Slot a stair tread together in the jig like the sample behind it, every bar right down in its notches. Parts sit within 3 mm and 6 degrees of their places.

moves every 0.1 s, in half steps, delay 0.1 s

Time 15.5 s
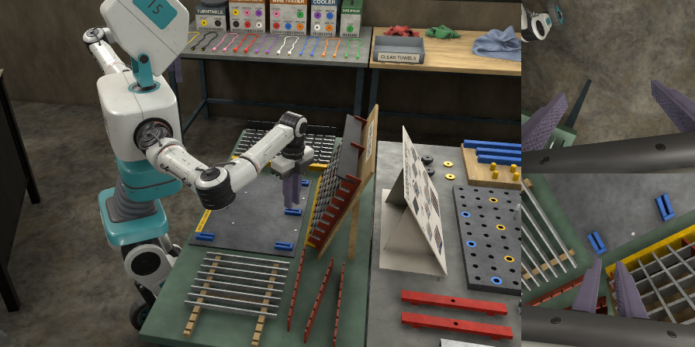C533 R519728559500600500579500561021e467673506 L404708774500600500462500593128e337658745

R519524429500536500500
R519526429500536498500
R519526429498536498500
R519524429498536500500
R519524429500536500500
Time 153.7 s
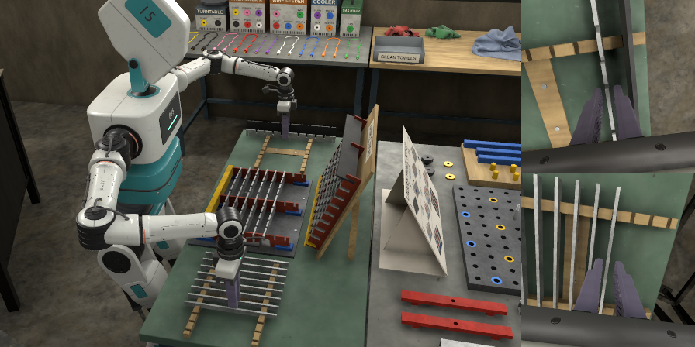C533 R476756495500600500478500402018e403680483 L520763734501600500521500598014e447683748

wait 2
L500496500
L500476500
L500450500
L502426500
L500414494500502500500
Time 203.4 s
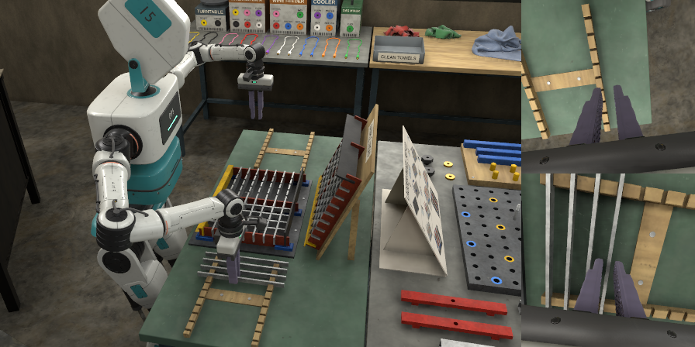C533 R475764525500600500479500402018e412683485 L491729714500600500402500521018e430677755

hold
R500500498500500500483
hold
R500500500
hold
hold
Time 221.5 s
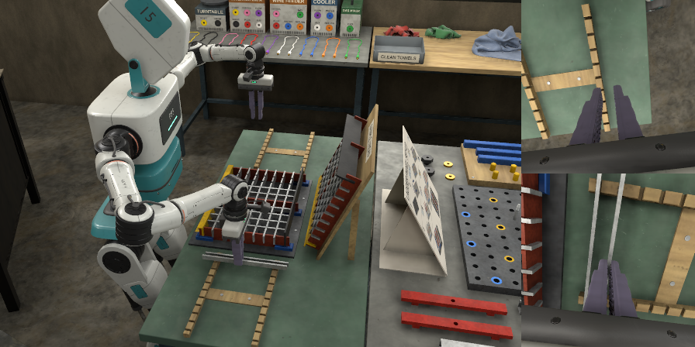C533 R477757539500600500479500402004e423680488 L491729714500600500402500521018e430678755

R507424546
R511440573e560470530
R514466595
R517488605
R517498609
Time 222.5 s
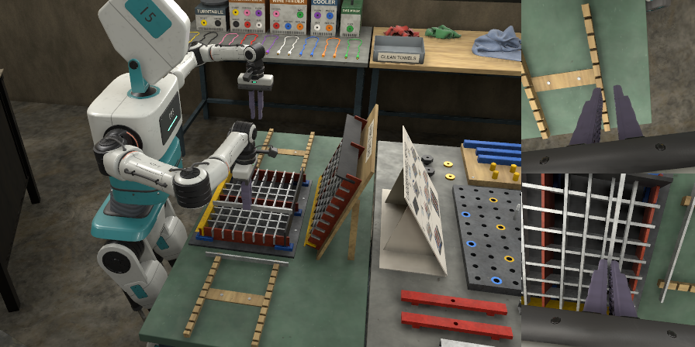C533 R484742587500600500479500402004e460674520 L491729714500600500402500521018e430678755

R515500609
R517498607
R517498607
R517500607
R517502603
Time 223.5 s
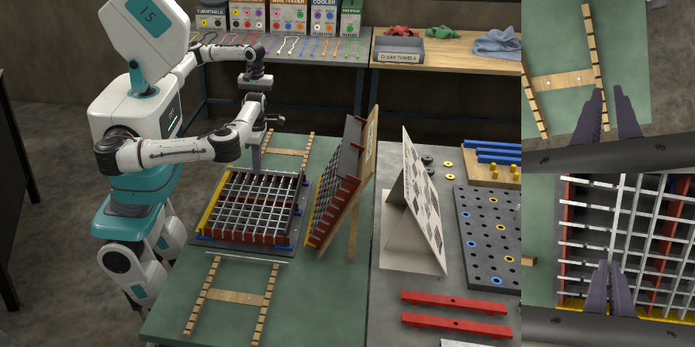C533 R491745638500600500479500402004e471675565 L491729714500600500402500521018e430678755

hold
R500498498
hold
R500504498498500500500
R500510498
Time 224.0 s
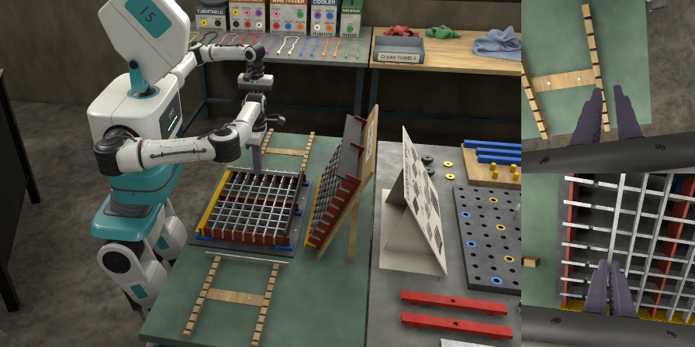C533 R492745638500600500479500402004e471675565 L491729714500600500402500521018e430678755

R500520498
R502526500
R502528500
R500524500
R500520500
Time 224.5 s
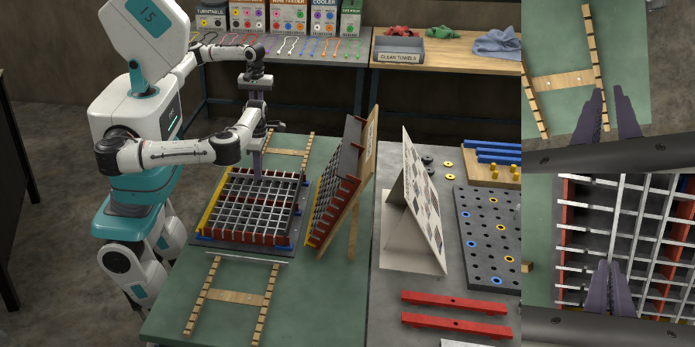C533 R492751637500600499479499402004e471678566 L491729714500600500402500521018e430678755

R500518500
R500520500
R500522498
R500512498
hold
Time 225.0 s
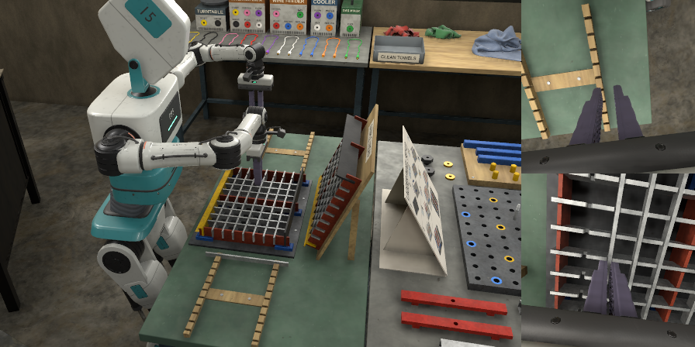C533 R492757637500600500479500402004e471681566 L491729714500600500402500521018e430678755

R500502498
hold
R500504498500502500513
hold
hold
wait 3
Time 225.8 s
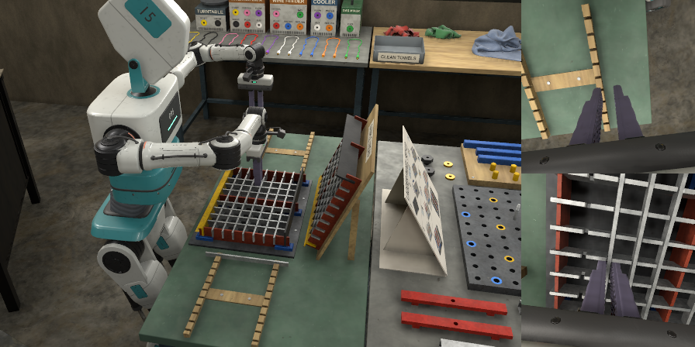C533 R492757637500600500478500402017e471682565 L491729714500600500402500521018e430678755

R500494502
R500476502
R500456496
R496452470
R492458440
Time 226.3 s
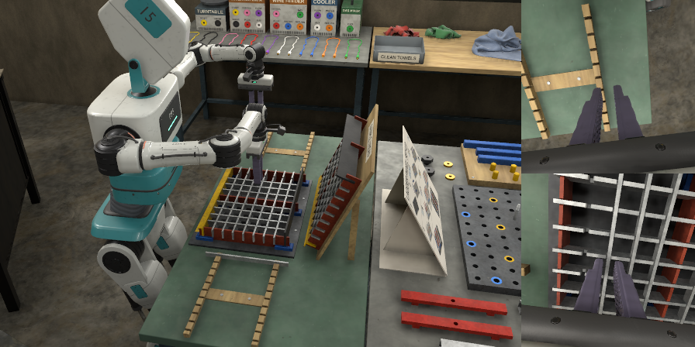C533 R492751636500600500478500402017e471678562 L491729714500600500402500521018e430678755

R488474413
R485490399
R483498393
R483500391
R483500391
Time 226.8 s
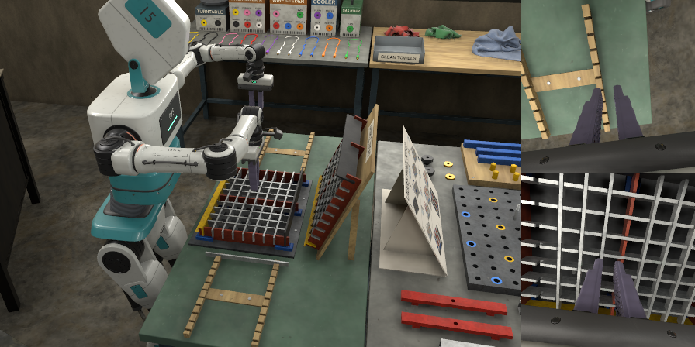C533 R488746614501600500478501402017e468675541 L491729714500600500402500521018e430678755

R485500391
R485502391
R483502391
R483500391
R485500393
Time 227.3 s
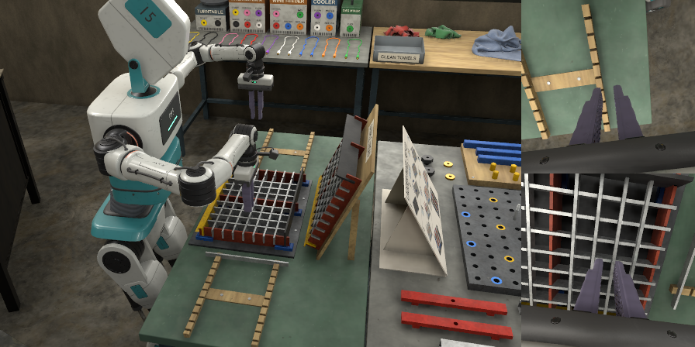C533 R484746580501600501478501402017e451676509 L491729714500600500402500521018e430678755

R485502393e427496433
R483506393
R486520401
R486536413
R492542444
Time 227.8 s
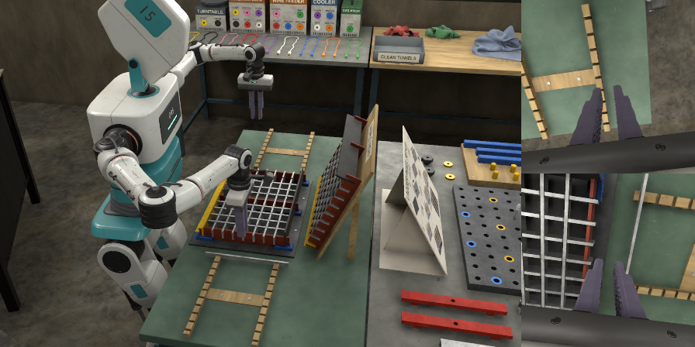C533 R480749552500600501478501402017e430678492 L491729714500600500402500521018e430677755

R496540474
R499526492
hold
hold
hold
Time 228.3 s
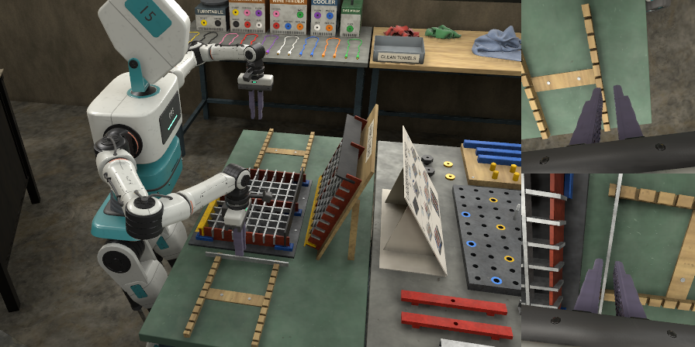C533 R479756546500600500478500402017e428680491 L491729714500600500402500521018e430677755

hold
R500516500500498500500
R500534502
R500538502
R500530500
R500518500
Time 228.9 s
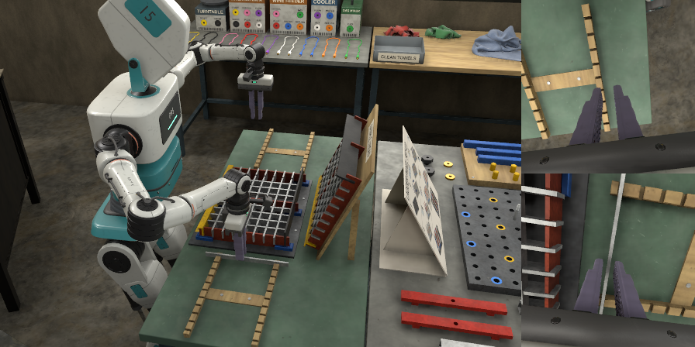C533 R479762546500600500479500402017e429682491 L491729714500600500402500521018e430677755

hold
hold
R500498500500500500483
hold
hold
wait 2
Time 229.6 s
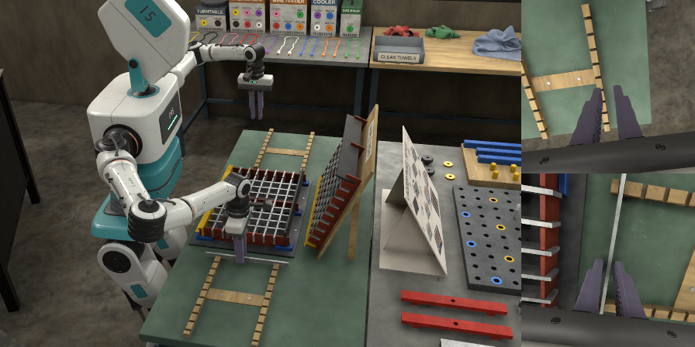C533 R479764546500600500479500402007e429683492 L491729714500600500402500521018e430677755

hold
R500496500
R500478500
R500454500
R500436504
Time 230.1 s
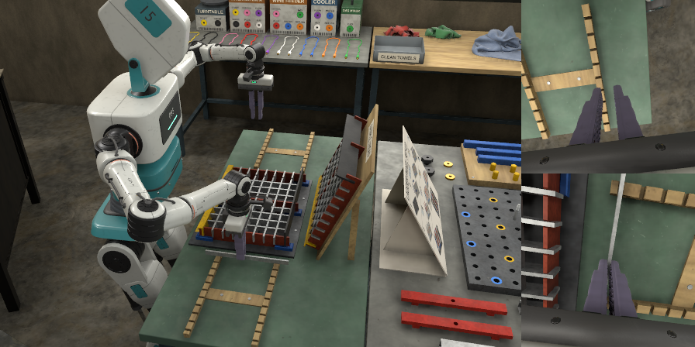C533 R479761546500600500479500402004e429682491 L491729714500600500402500521018e430677755

R503426514e508468503 Le500502500
R506426538e529466516
R508436564e550468531
R513460583
R516484595
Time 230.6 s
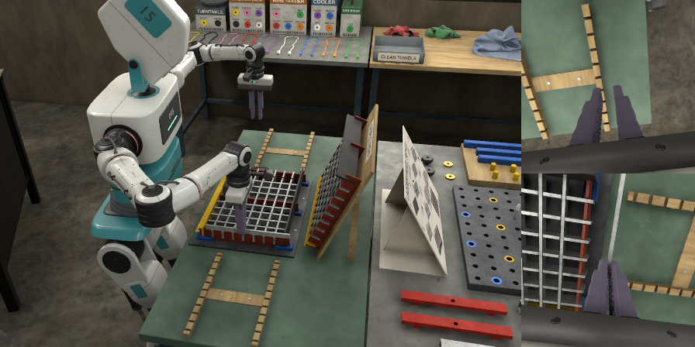C533 R480742557500600500479500402004e435674495 L491729714500600500402500521018e430677755

R515496601
R515500601
R514500599
R514500599
R516500599
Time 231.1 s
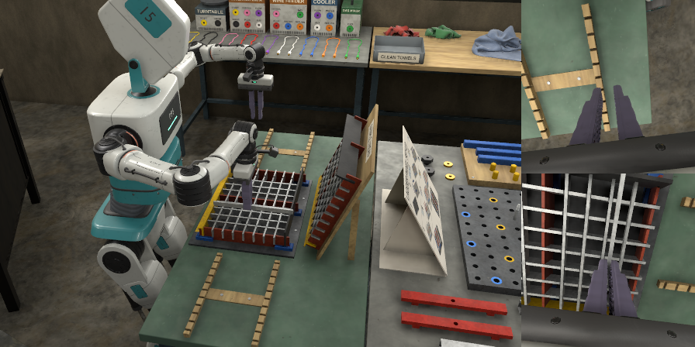C533 R485742587499600499479499402004e458673517 L491729714500600500402500521018e430678755

R516500599
R514498599
R514498599
R514498599
R517500601
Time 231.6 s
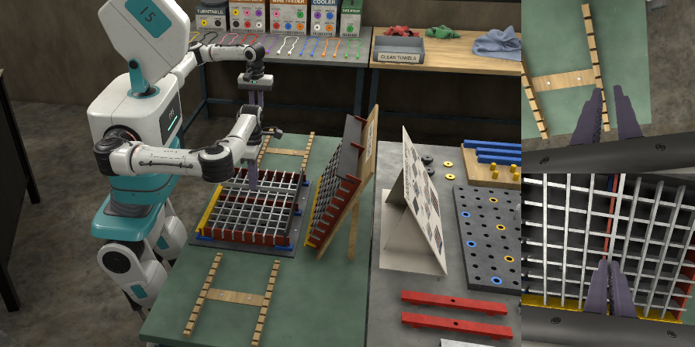C533 R489742615499600499479499402004e469673543 L491729714500600500402500521018e430678755

R517500601
R514500599
R514502593
R513506583
R512512561
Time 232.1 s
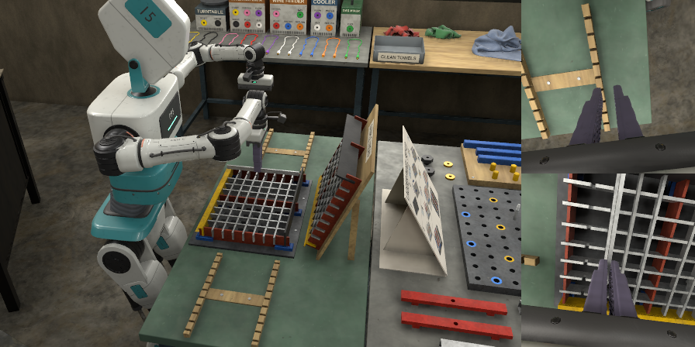C533 R492742641499600499479499402004e470674570 L491729714500600500402500521018e430678755

R509516540
R505510518
hold
R500500498
hold
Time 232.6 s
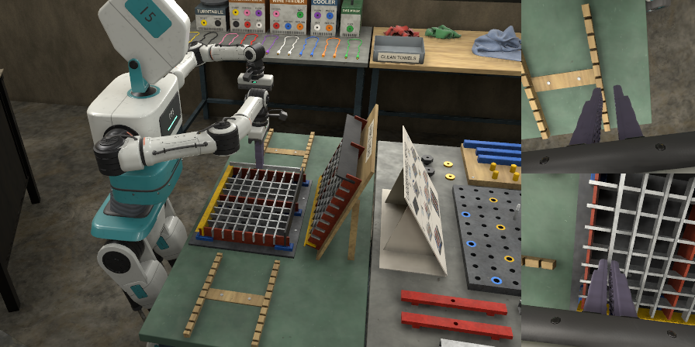C533 R493745646500600500479500402004e470675575 L491729714500600500402500521018e430678755

hold
R500504500500502500500
R500510500
R500518500
R502526498
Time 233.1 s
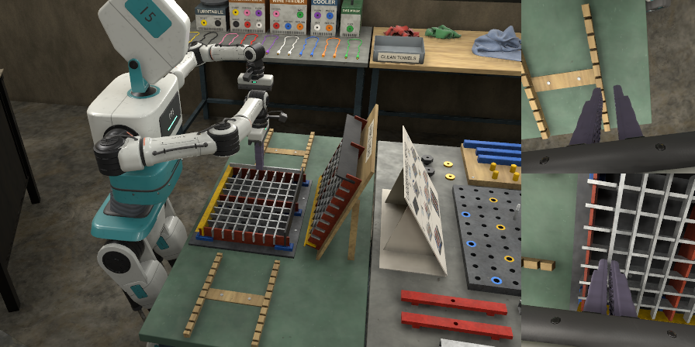C533 R493747646500600500478500402004e470677575 L491729714500600500402500521018e430678755

R502528500
R502524500
R500520500
R500518500
R500520500
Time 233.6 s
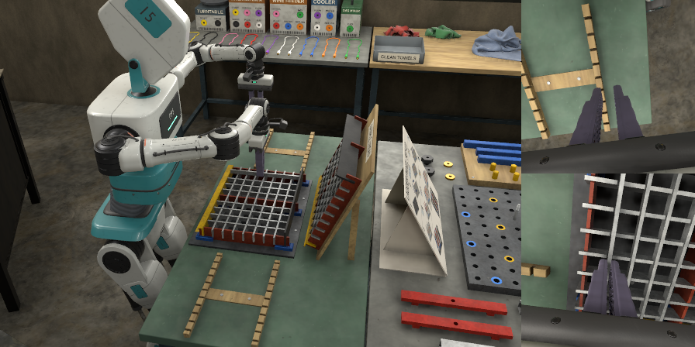C533 R494753646500600500479500402004e470680575 L491729714500600500402500521018e430678755

R500522498
R500512498
R500504498
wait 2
R500504498498500500513
hold
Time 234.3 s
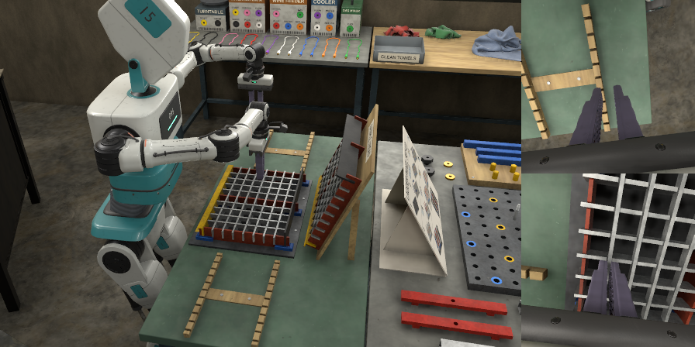C533 R494756646500600500479500402004e470681575 L491729714500600500402500521018e430678755

hold
hold
R500502500
hold
R500488502
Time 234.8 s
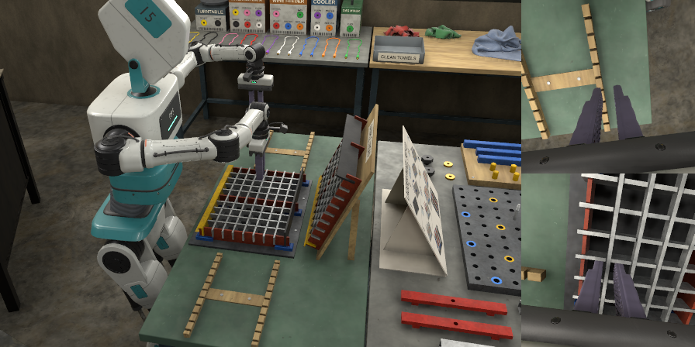C533 R494757646500600499479499402017e469682576 L491729714500600500402500521018e430678755

R500466500
R500444500
R500428500
R497420486500500500540
R492416464500500500540
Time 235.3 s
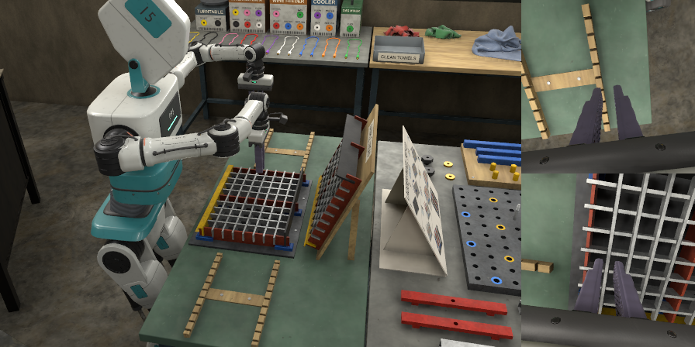C533 R494743646500600500479500402017e470673574 L491729714500600500402500521018e430678755

R486432441500500500540
R479460419500500500540
R476482403500500502540
R475494399500500502525
R477500397
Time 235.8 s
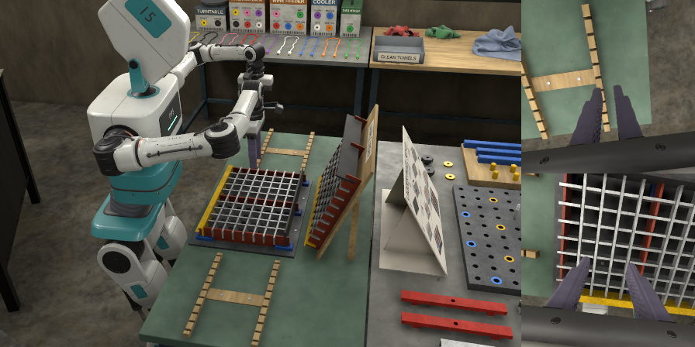C533 R489731626501600500479501402057e470667550 L491729714500600500402500521018e430678755

R475502397
R475502397
R475502397
R475502397
R475502399
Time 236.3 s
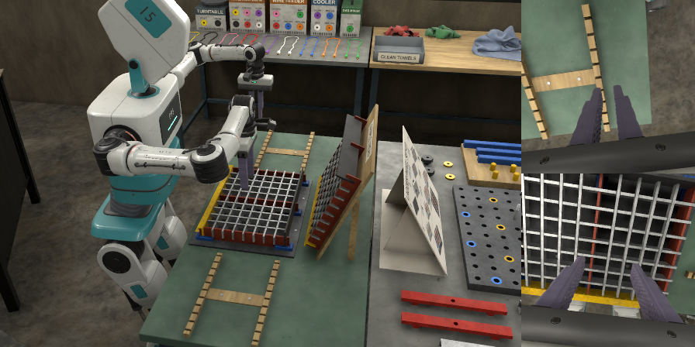C533 R483730600501600501479501402070e463668527 L491729714500600500402500521018e430678755

R475502399
R477500399e435500420
R477500399
R475500399
R476502401
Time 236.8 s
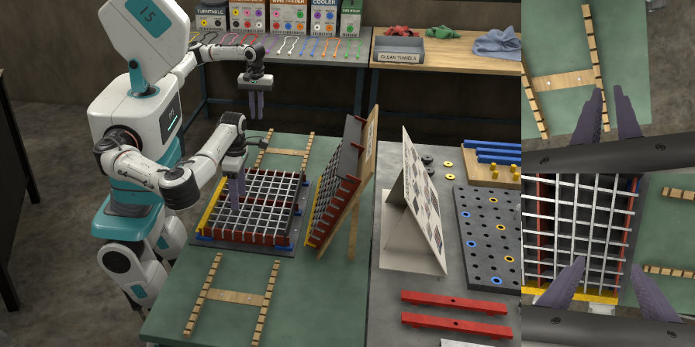C533 R477731572501600501479501402070e446670503 L491729714500600500402500521018e430678755

R478506405
R481510421
R486516445
R494514470
R499506488
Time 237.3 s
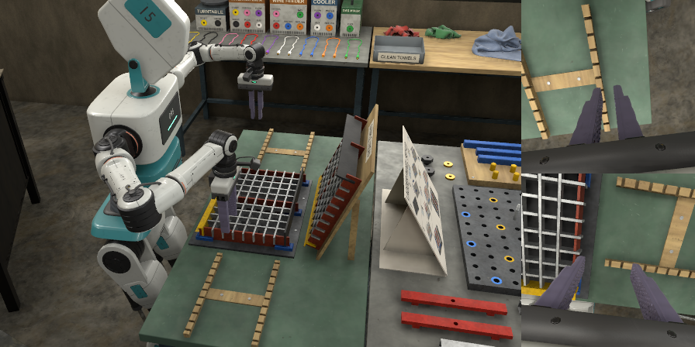C533 R471733548500600501479501402070e424674489 L491729714500600500402500521018e430678755

hold
R500500500
hold
hold
hold
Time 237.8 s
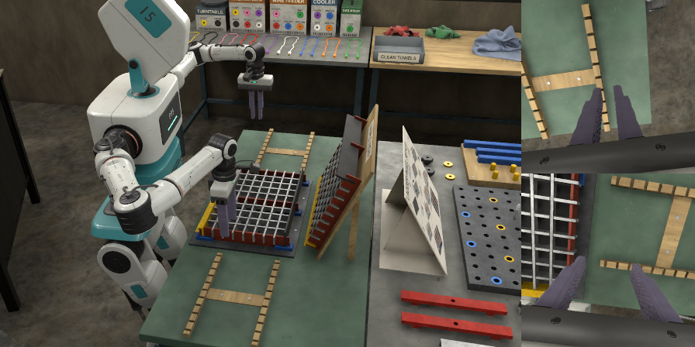C533 R471734548500600500479500402070e424674489 L491729714500600500402500521018e430678755

hold
hold
hold
hold
hold
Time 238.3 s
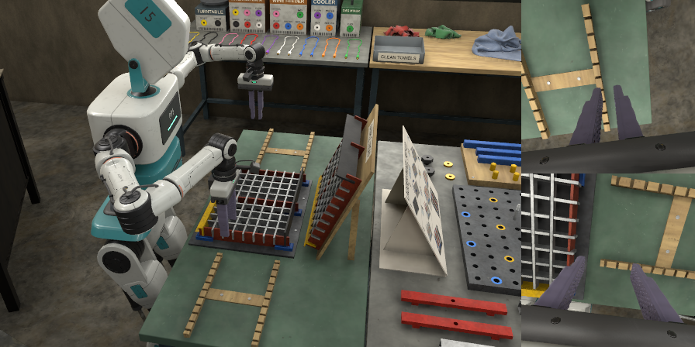C533 R471734548500600500479500402070e424674489 L491729714500600500402500521018e430678755

done
